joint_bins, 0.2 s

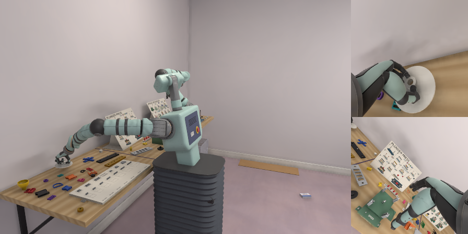R joints 155 17 88 122 32 114 34, 291 -439 399, 0 0 -100, 100 0 0, 81, tips 13 -10 103, 18 89 104, 3 90 105. L joints 96 55 -111 63 84 -35 95, 716 320 46, 13 -23 -96, -86 -50 0, 12, tips 15 -21 91, 15 -55 92, 5 -37 54. Torso joints 190. Base. Camera -495 1362 687, 38 -90 -22, -92 -39 1

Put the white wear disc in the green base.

128 128 128 128 128 128 128 255 128 128 128 128 128 128 128 128 128 140 136 129 145 128 114 139 0 128 128 128 128 128 128 128 127 128 128 128 128 128
